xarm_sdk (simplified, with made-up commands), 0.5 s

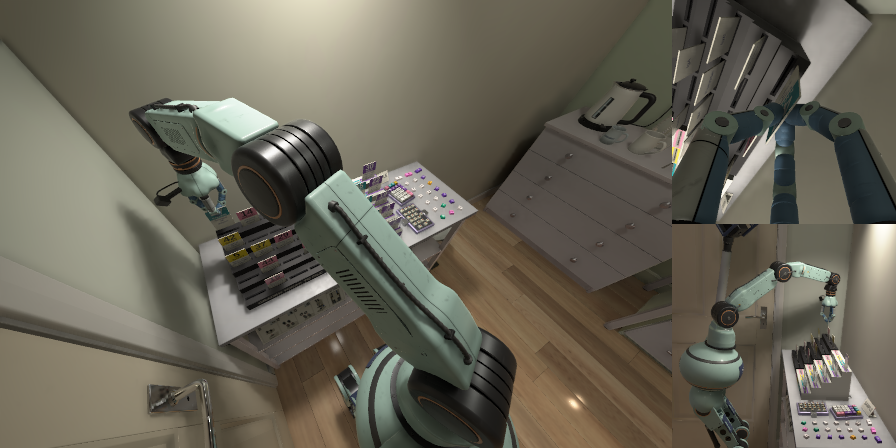R 572 265 1049, 0 0 -100, 100 0 0, 0, tips 0 -9 146, 6 5 144, -6 5 144. Base. Head -29 52. Camera 38 174 1525, 54 -30 -79, -48 -88 0
arm.set_servo_cartesian([572.2, 265.1, 1049.4, 179.8, -0.3, 89.8])
arm.set_gripper_position(2)
arm.move_thumb(0.0, -8.7, 145.8)
arm.move_index(6.4, 4.7, 144.5)
arm.move_middle(-6.2, 4.7, 144.3)
base.move(0.0, 0.0, 0.0)
head.move(-28.8, 51.8)

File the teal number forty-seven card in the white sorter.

arm.set_servo_cartesian([571.9, 212.4, 1128.0, 180.4, -0.1, 89.9])
arm.set_gripper_position(0)
arm.move_thumb(0.0, -1.7, 142.4)
arm.move_index(-0.2, -0.2, 140.3)
arm.move_middle(-0.2, -0.1, 140.1)
base.move(-0.1, -0.2, 0.0)
